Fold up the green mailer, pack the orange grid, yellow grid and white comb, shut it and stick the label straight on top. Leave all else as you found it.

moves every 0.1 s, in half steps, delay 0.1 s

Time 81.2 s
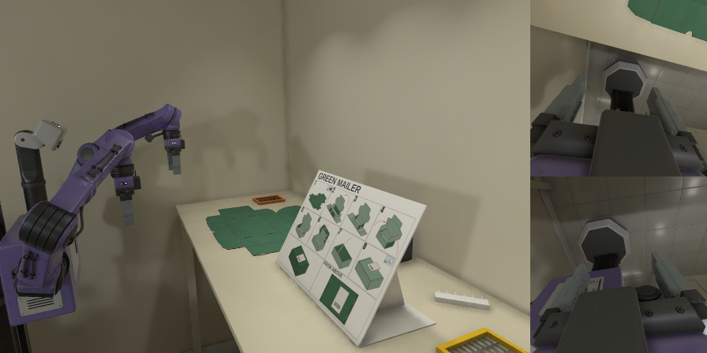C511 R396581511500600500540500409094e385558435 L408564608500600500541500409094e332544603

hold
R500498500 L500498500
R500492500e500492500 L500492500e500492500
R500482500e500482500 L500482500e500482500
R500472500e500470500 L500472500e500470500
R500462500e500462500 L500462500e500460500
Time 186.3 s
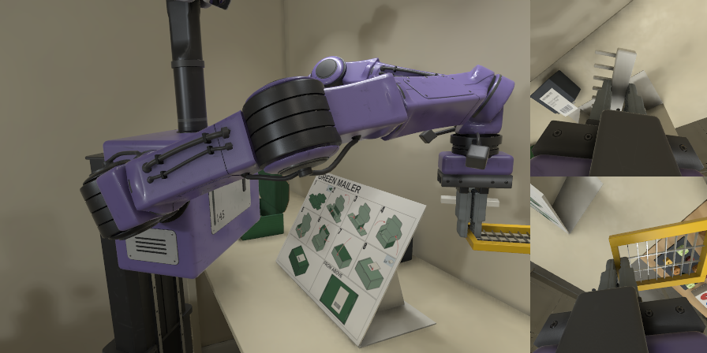C511 R582552393500600500595500469008e508505352 L608553443500600500461500408023e545486496

R498388502500544500500e490446541 L498386500
R500418500500532500500 L498420500
hold
L500488500
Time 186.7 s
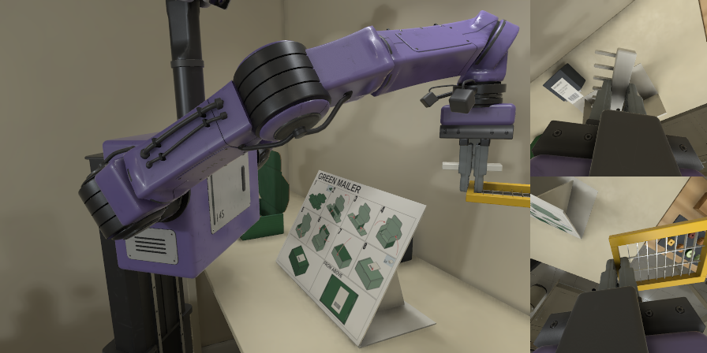C511 R582535393500600500585500448008e507496358 L608536443500600500460500408023e542483495

R502498500
hold
hold
hold
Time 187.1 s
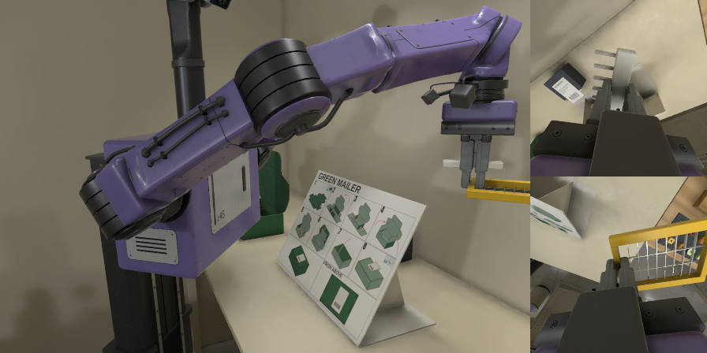C511 R582535393500600500585500447008e507495359 L608535443500600500461500408023e542482494

hold
R496500501 L498498500
hold
hold
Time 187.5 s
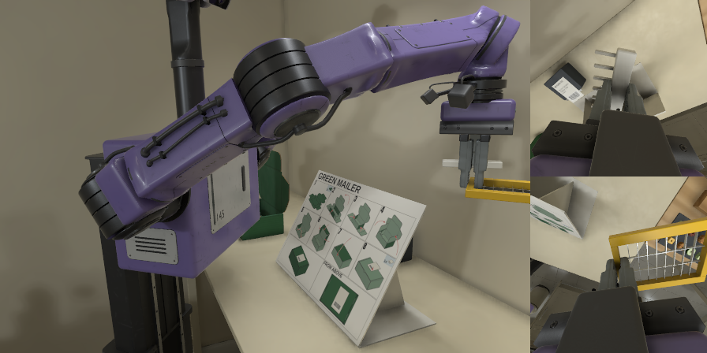C511 R582535393500600500585500447008e506495359 L608535443500600500461500408023e542482494

hold
B499500499
B495500492
B487500478
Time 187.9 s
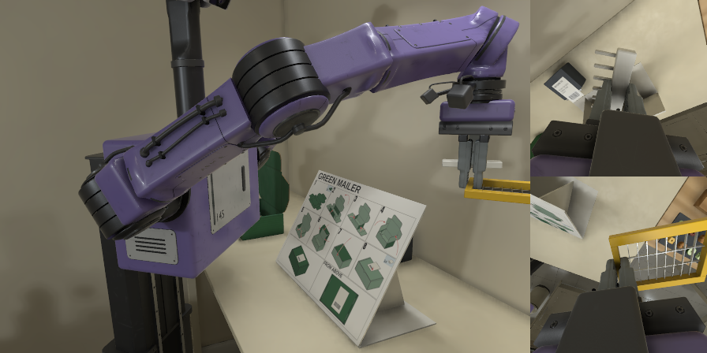C511 R581535393500600500585500447008e506495359 L608535443500600500460500408023e541482494

R496496499 L495498497 B477501462
R489494496 B467502448
B460502438
R487494496 L487494496 B456503432
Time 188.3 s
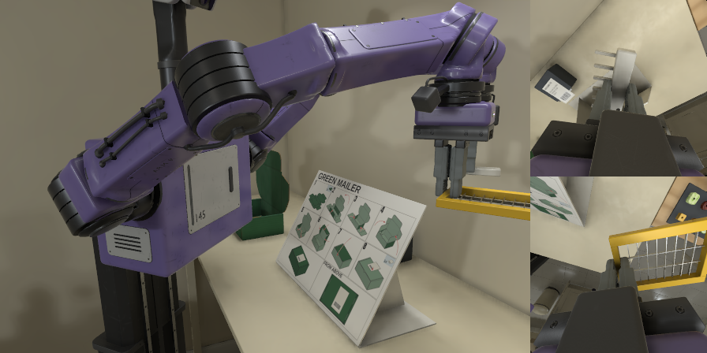C511 R564535381499600500577501437008e489495357 L596536427500600500449500414023e537482488

B455503428
L500500502 B455503429
B457503434
B462502441
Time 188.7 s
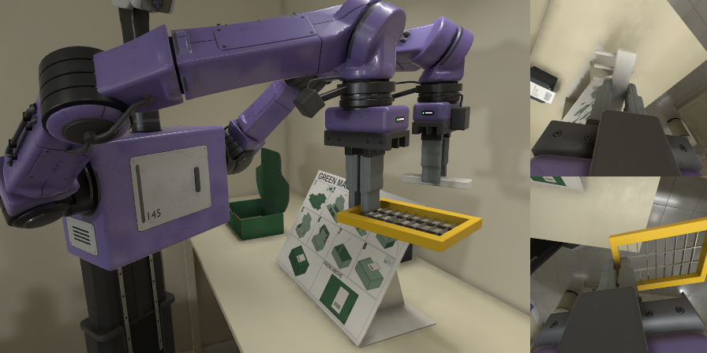C511 R529535367500600500562500422008e451495359 L570535405500600500432500426023e527482477

B469502452
L504500501 B477501465
R508502500 B487501481
L511504502 B493501495
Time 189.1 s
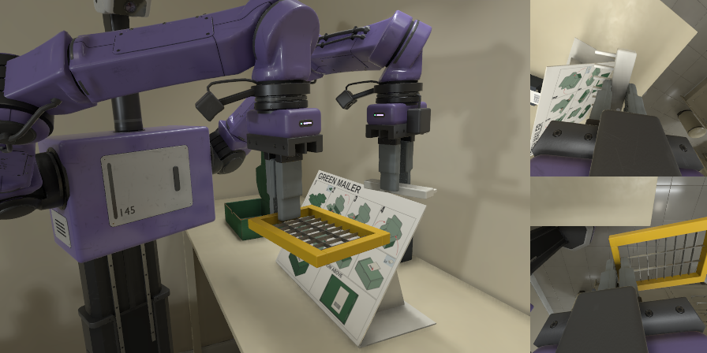C511 R505534363500600500551500414008e425495366 L551534395501600500423501436023e518482471

R513504502 B488500500
B476500501
B462500500
L482488514 B450500500
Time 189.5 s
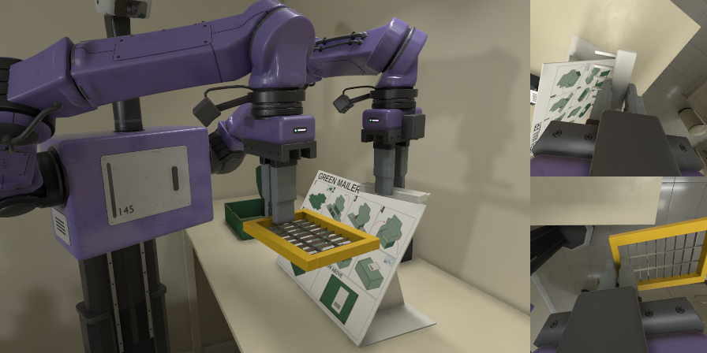C511 R504536366499600501551501414008e420495370 L550536398499600501423500436023e513482475

B443500500
B439500501
B439500501
B443500501
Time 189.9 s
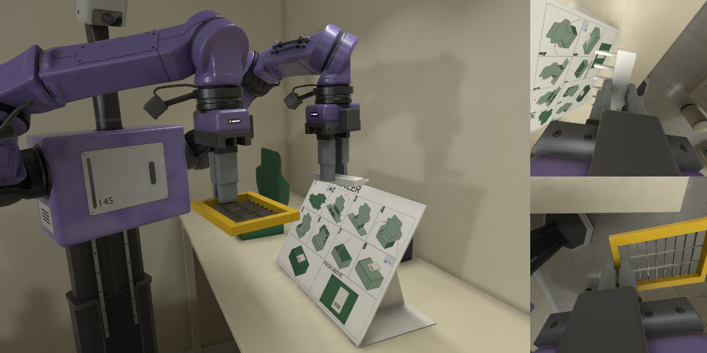C511 R483534387500600500551500414008e403494387 L529534419501600500423500436023e497482492

B451500500
B462500500
B475500500
B488500500
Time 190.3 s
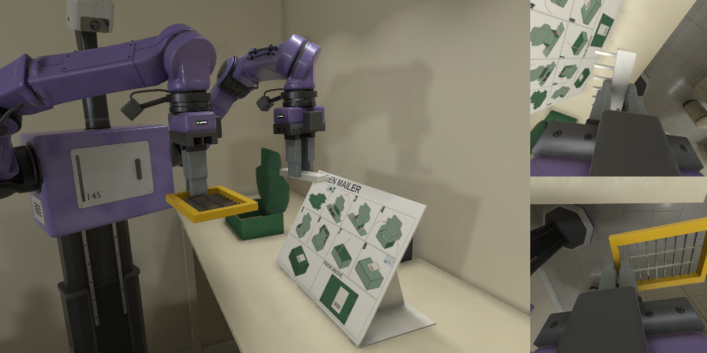C511 R471535400500600500551500414008e389495403 L517535432500600500423500436023e482482507

B497500503
B501500509
B501500518
B500500526
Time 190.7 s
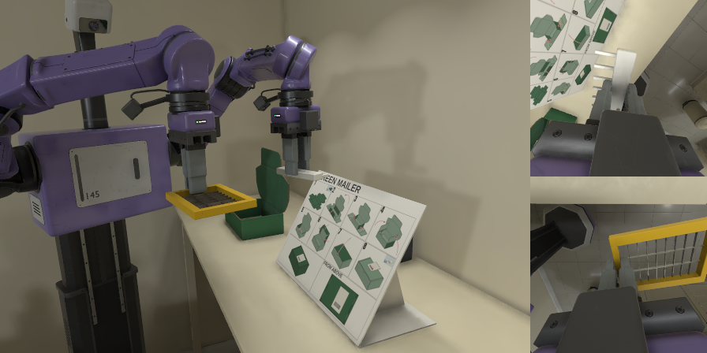C511 R472535402500600500553500415008e388495405 L517535435500600500424500435023e480482511

L498496509 B500500534
R498494509 B500500542
B500500549
B500500555
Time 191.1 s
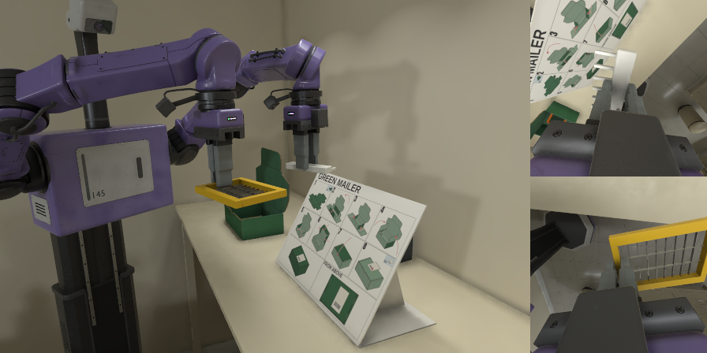C511 R482534414500600500562500421008e399495406 L524535452500600500432500427023e480482521

R504502499 B500500561
L500500502 B500500567
L497496505500498500500 B500500571
R497496507 L497496507 B500500575
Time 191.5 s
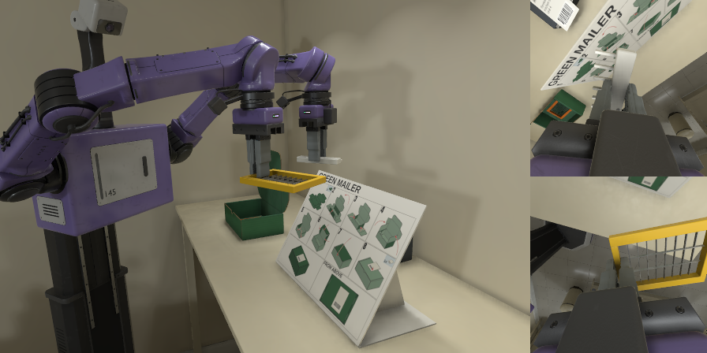C511 R499535435500600500575500434008e417495412 L533535480500600500447500415023e476482539

B500500578
B500500581
B500500583
B500500584
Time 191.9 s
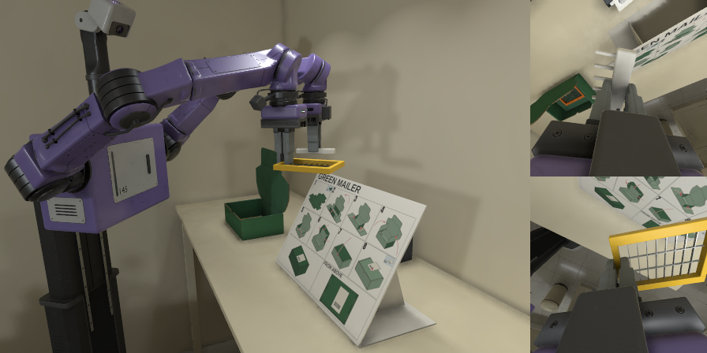C511 R513535466500600500589500454008e438495424 L535535517500600500469500405023e466482560

B500500584
B500500583
B500500582
B500500579
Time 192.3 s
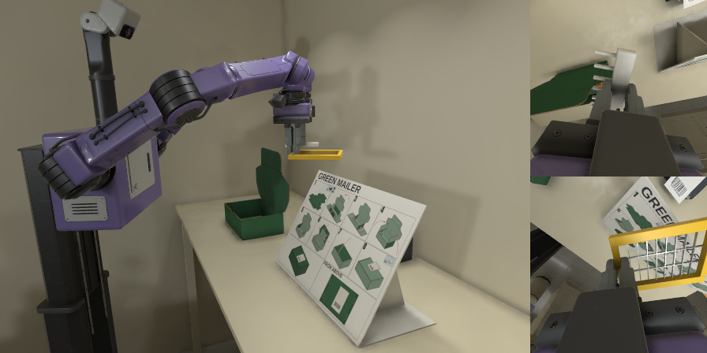C511 R519535501500600500597500477008e457495441 L527535556500600500494500400023e450482581

B500500576
B500500572
B500500568
B500500562
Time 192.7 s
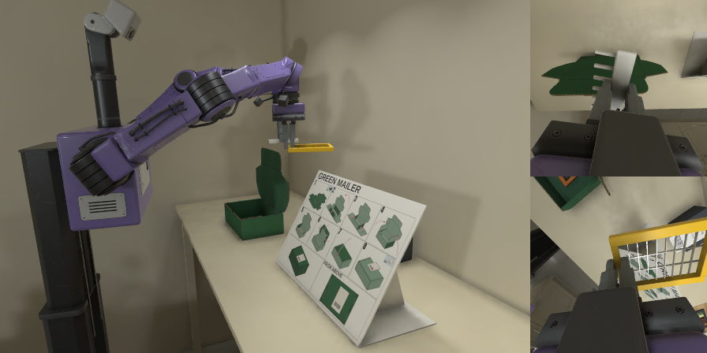C511 R517535532500600500600500500008e470495461 L513535588500600500516500401023e432482595

L500500498 B500500557
R501500496 B500500550
L501500496 B500500543
B500500536
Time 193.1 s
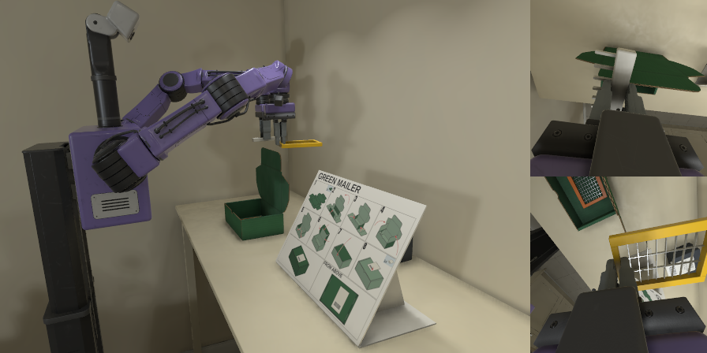C511 R511535555500600500599500516008e477495477 L498535609500600500532500405023e416482603

B500500529
B500500521
R500498498 L502498498 B500500512
R501498496 L501498496500502500500
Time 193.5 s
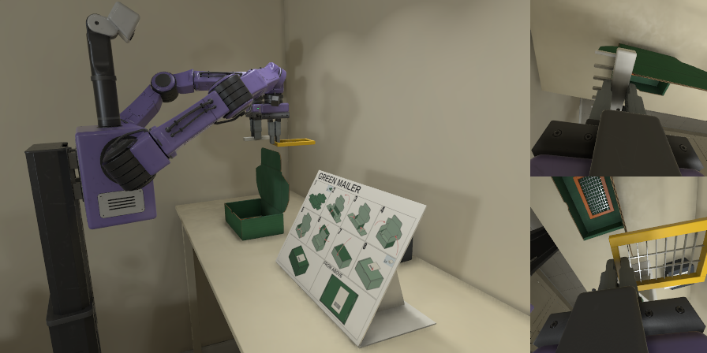C511 R507535565500600500597500524008e480495486 L490535618500600500540500408023e407482606

hold
hold
hold
hold
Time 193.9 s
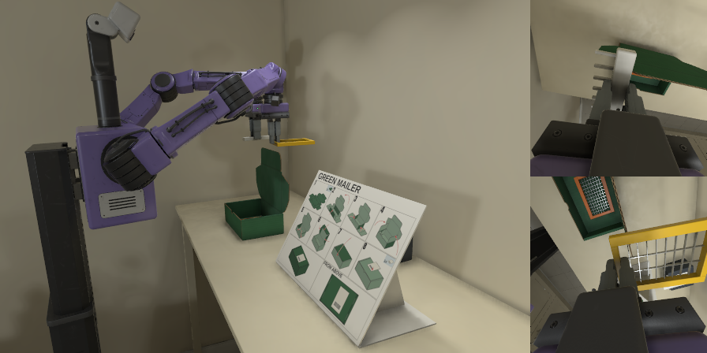C511 R507535565500600500597500524008e480495487 L490535618500600500539500408023e406482606

hold
R487500505500516500500 L456506513
R473502509500532500500 L413514526500502500500
R462502514500544500500 L379522536
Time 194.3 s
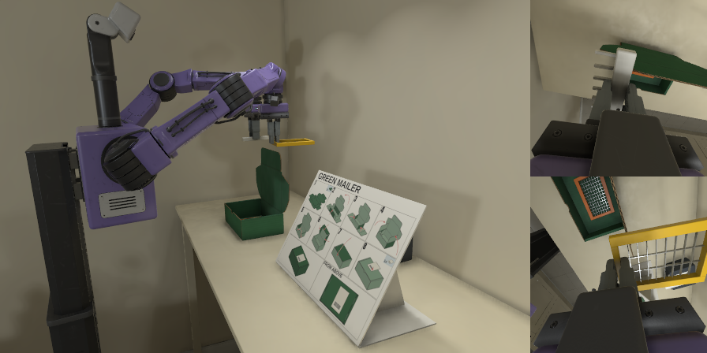C511 R507535565499600500598501520008e480494487 L487536619500600500539500408023e405481606

R455500517500546498500 L367532539500504500500
R456500517500548498500 L380554540e391498555
R460502516500548500500 L404580538498504502500
R464504515500548500500 L438608535
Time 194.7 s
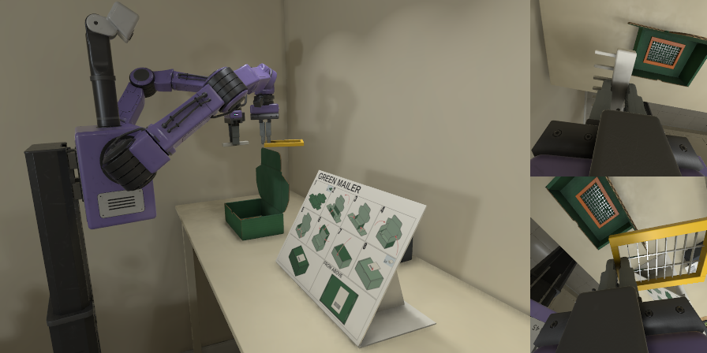C511 R499535568500600500600499492008e477491487 L466542626501600500537500407023e385477615

R466504515500548502500e483484507 L465624531
R464504515500548500500e483486507 L481634528500502500500
R462504516502548500500 L489634527
R460504516500546500500 L491636526e520550537
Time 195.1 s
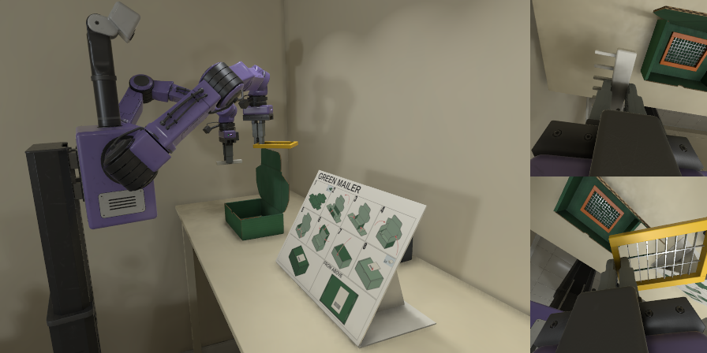C511 R493536570500600500593500464008e474488489 L459563631499600500536500407023e379482623

R458506516500546500500 L493628524e525550532
R461510518500548500500 L495592517
R464514522500548500500
R464520524500548500500
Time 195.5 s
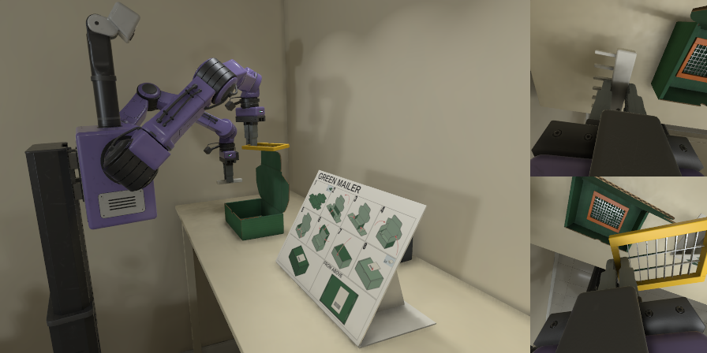C511 R487538574500600500580500440008e470485491 L458583635500600500536500407023e383490628

R463530528500546500500 L500500498500502500500
R467550539500546500500
R472570553500544500500 L500500500
R480592563500540500500e488542562
